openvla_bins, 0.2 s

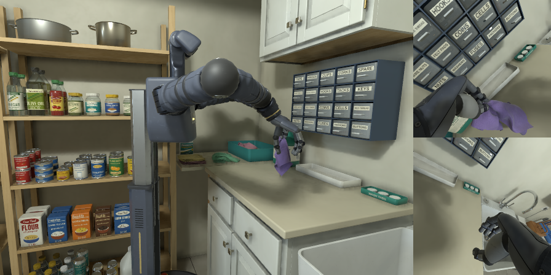R 295 50 873, -1 99 14, 100 3 -9, 39, tips 15 20 124, 21 74 125, 4 74 125, -13 74 122, -28 76 109. L 404 -8 1237, 18 97 15, -98 19 -7, 0, tips 14 -37 125, 21 -50 126, 4 -50 126, -13 -47 121, -28 -49 110. Base. Camera 1286, 1 -99 -13

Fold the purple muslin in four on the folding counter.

128 128 128 128 128 128 103 128 128 128 128 128 128 128 128 128 128 128 128 128 128 128 119 114 129 129 123 133 0 128 128 128 128 128 128 128 128 128 128 128 128 128 128 128 128 128 128
